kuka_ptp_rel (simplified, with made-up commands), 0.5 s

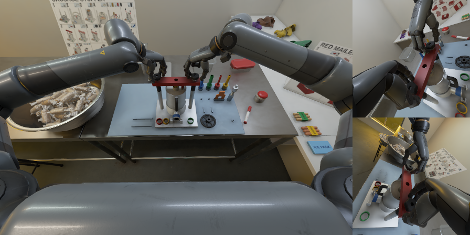R joints 61 64 -53 111 92 -60 -9, 568 -90 269, -1 -1 -100, 41 91 -2, 42, tips 17 18 124, 26 76 125, 6 76 124, -13 40 66. L joints 61 65 -58 121 65 -61 36, 565 79 271, -1 0 -100, -81 59 1, 42, tips 17 -17 124, 26 -76 125, 6 -76 125, -13 -40 66. Torso joints 771. Base. Head 0 58. Camera 117 -1 651, 52 0 -85, -1 -100 0

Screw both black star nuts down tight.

R: PTP_REL {A1 8.03, A2 -17.89, A3 2.70, A4 -28.69, A5 19.55, A6 -33.87, A7 -59.76}
R: GRIP(28.1)
R: SET_thumb({thumb_x 0.1, thumb_y 6.9, thumb_z 0.0})
R: SET_index({index_x -0.8, index_y -8.4, index_z 0.0})
R: SET_middle({middle_x 0.0, middle_y -5.4, middle_z 0.1})
R: SET_ring({ring_x 0.1, ring_y -0.1, ring_z 1.1})
L: PTP_REL {A1 3.89, A2 -15.20, A3 -4.40, A4 -2.87, A5 -17.77, A6 -38.49, A7 57.00}
L: GRIP(26.4)
L: SET_thumb({thumb_x 0.1, thumb_y -7.7, thumb_z 0.0})
L: SET_index({index_x -1.8, index_y 10.5, index_z 0.1})
L: SET_middle({middle_x 0.0, middle_y 7.9, middle_z 0.1})
SET_base({forward 0.0, left 0.0, turn_left 0.05})
